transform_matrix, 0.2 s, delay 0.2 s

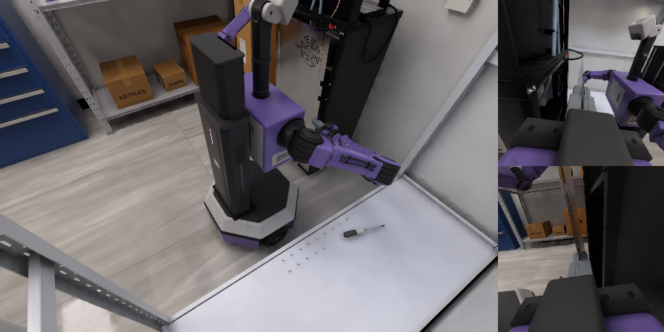R 426 38 491, 2 100 -1, 100 -2 8, 2. L 398 373 911, -2 -100 1, -100 2 -8, 6. Base. Camera -386 -649 1312, 32 57 -76, 85 -52 -3
right matrix: -0.081 0.996 0.022 0.426 0.008 -0.021 1.000 0.038 0.997 0.081 -0.007 0.491; gripper: 0.002
left matrix: -0.080 -0.997 -0.017 0.398 0.006 0.017 -1.000 0.373 0.997 -0.080 0.005 0.911; gripper: 0.006
base: 0.000 0.000 0.000

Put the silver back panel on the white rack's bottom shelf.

right matrix: -0.106 0.994 0.022 0.411 -0.002 -0.022 1.000 0.039 0.994 0.106 0.004 0.513; gripper: 0.000
left matrix: -0.097 -0.995 -0.017 0.375 0.005 0.017 -1.000 0.373 0.995 -0.097 0.004 0.932; gripper: 0.000
